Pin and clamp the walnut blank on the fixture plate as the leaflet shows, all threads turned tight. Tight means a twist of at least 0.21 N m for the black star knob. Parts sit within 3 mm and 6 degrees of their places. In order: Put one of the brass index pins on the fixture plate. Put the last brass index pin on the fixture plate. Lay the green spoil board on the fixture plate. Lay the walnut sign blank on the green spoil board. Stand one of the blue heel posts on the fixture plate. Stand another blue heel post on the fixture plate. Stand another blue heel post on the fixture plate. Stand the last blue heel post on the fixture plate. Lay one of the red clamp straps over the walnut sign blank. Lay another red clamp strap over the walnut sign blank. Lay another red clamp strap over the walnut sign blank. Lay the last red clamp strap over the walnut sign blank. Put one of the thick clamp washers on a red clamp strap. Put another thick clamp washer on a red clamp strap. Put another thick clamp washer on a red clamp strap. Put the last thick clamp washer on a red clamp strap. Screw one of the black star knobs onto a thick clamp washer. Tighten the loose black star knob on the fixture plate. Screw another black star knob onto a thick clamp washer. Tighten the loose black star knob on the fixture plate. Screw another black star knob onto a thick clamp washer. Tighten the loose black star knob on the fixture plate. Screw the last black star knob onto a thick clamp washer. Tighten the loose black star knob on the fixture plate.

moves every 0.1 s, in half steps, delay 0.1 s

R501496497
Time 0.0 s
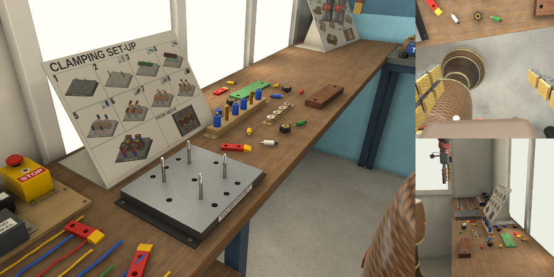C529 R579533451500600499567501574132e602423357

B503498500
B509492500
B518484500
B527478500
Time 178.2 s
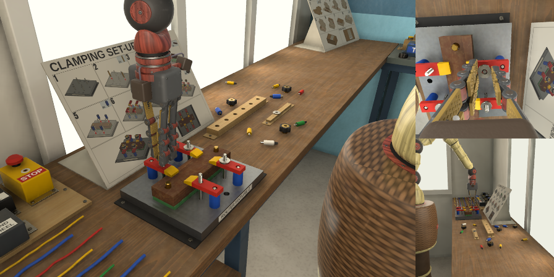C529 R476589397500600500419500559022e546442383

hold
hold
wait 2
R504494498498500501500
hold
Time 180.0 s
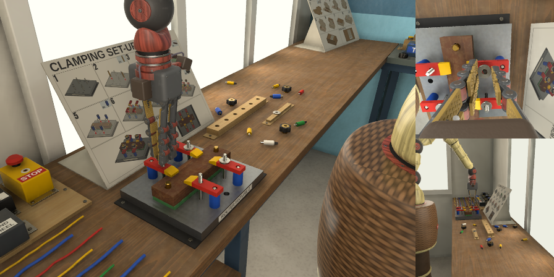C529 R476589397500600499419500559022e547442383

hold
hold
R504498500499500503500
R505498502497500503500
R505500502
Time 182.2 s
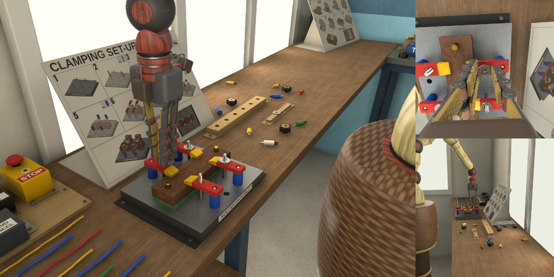C529 R476590397500600499419500559022e546442383

R504510498
R504508500
R503508501
R503508501
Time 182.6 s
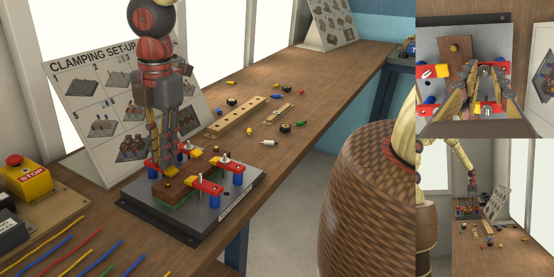C529 R476592397500600499419500559022e545443383

R502508499
R502504499500500500500
R503496501
hold
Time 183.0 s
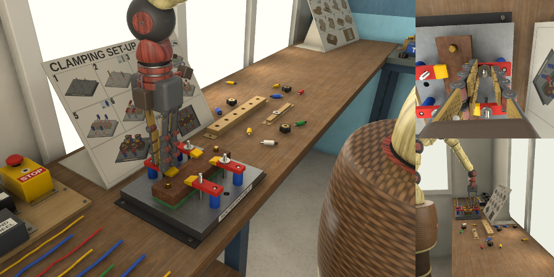C529 R476594397500600499419500559022e544444384

hold
hold
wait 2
R502496499500500500512
hold
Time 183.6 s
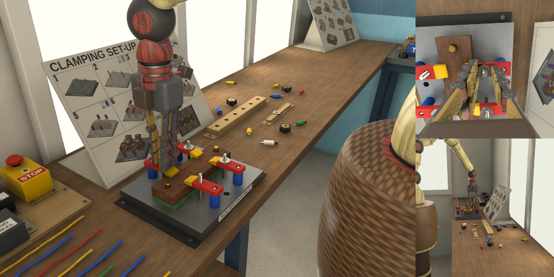C529 R476594397500600499419500559022e544444384

hold
hold
hold
hold
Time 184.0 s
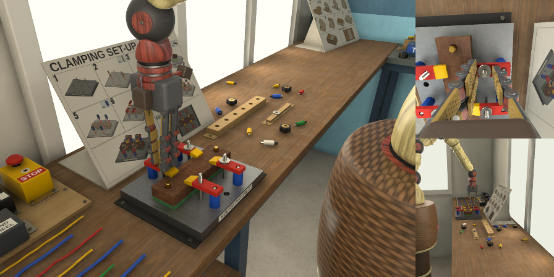C529 R476593397500600499419500559029e544444384

hold
hold
R504492500
R504484500
R503468501
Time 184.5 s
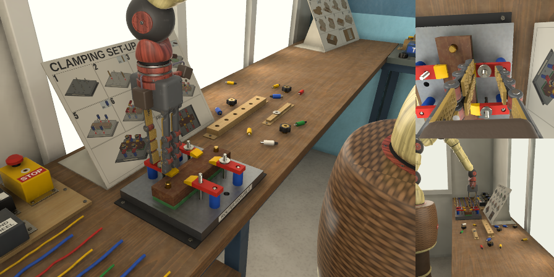C529 R476593397500600499419500559034e545443383

R505456502
R518454516
R534460535500500500504
R552474560
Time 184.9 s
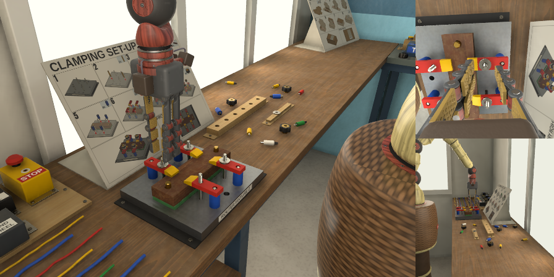C529 R478585399500600499419500559034e552439384

R567486577
R579496589
R583498594
R586498595
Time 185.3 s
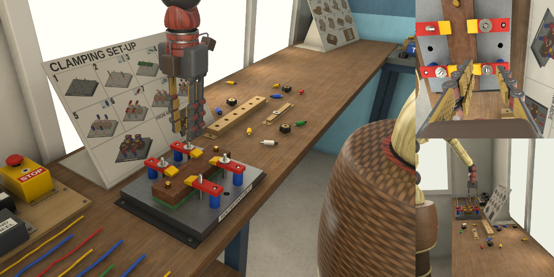C529 R490583413499600499419500559038e558436388

R584498596
R586498595
R586498597
R586498597
